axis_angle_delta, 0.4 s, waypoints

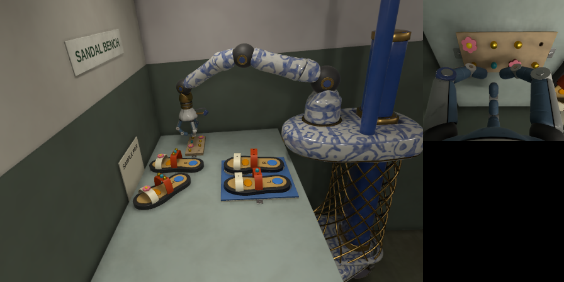R 653 -156 57, 0 0 -100, 51 86 0, 25, tips 0 -21 132, 17 10 132, -17 10 132. Base. Camera 447 1106 638, 7 -89 -44, -100 -4 -9

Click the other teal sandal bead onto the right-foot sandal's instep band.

position: 0.1 0.1 -2.9; rotation: -0.18 -0.98 -0.02 0.6; gripper: 2.5; thumb: 0.0 0.2 0.0; index: -0.1 0.0 0.0; middle: 0.0 0.0 0.0
base: 0.0 0.0 0.0
